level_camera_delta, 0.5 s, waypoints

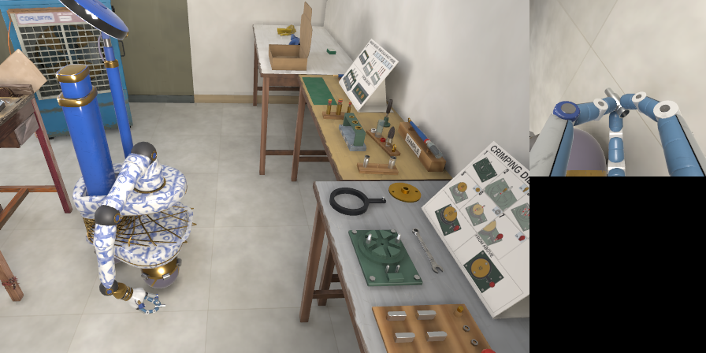R -443 1477 1046, 68 71 17, -69 70 -17, 10, tips 0 -10 143, 13 5 145, -14 5 145. Base. Camera 1572, 2 57 82, 100 -4 0

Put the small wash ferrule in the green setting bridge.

R500450500500500500490t500503499i483497492m517497492 B499500500
